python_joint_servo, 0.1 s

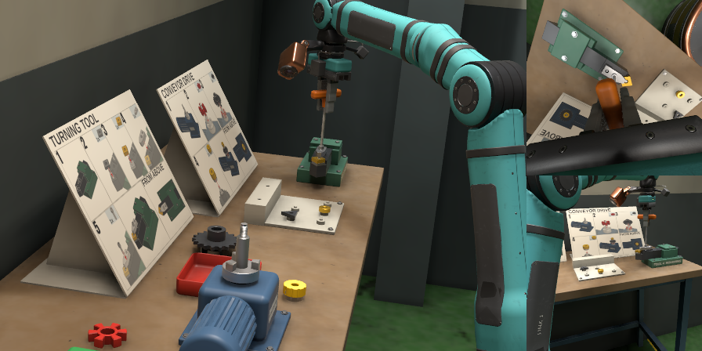R joints 43 13 74 0 93 -97, 595 -487 198, 0 1 -100, -81 58 1, 19. Camera 85 1523 643, 30 -91 -29, -94 -33 7
arm.servo_j([0.742, 0.223, 1.291, 0.009, 1.630, -1.692])
arm.gripper.move(0.019)

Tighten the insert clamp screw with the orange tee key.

arm.servo_j([0.741, 0.218, 1.300, 0.007, 1.616, -1.181])
arm.gripper.move(0.000)
